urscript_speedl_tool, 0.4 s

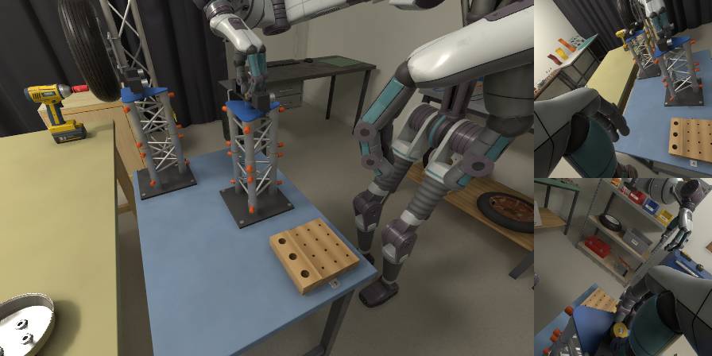R -44 195 649, 3 100 -4, 60 -5 -80, 21, tips 21 33 153, 34 74 155, 9 74 154. L 166 149 222, 0 100 0, 91 0 -41, 48, tips 21 -24 153, 34 -92 155, 10 -93 155. Base. Camera 1283, 0 60 80, 100 1 0

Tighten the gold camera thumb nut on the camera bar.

speedl(in_tool([0.000, 0.001, 0.000, 0.02, -0.07, 1.23]), a=5) # right
rq_move(253) # right
set_thumb([0.004, 0.059, -0.017]) # right
set_index([-0.005, -0.021, -0.010]) # right
set_middle([-0.002, -0.031, -0.013]) # right
speedl(in_tool([0.000, 0.000, 0.000, 0.00, 0.00, 0.00]), a=5) # left
rq_move(151) # left
set_thumb([0.000, 0.000, 0.000]) # left
set_index([0.000, 0.000, 0.000]) # left
set_middle([0.000, 0.000, 0.000]) # left
set_base([0.000, 0.000, 0.000])
